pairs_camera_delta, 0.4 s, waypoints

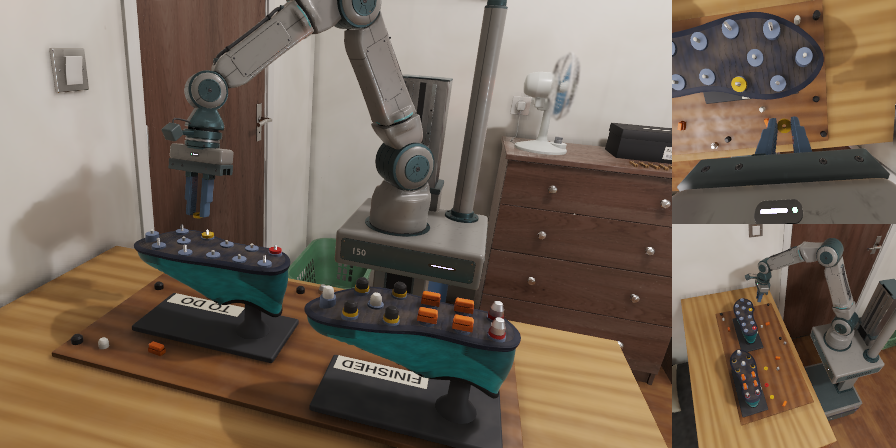R -267 -28 928, -12 98 17, -95 -16 26, 19. Base. Camera 1334, 6 -93 -36

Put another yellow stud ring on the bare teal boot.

position x=-10 y=-13 z=-59 rotation rx=-0.4 ry=+0.6 rz=+0.5 grip=-19 | base forward=+0 left=+0 turn_left=+0.0
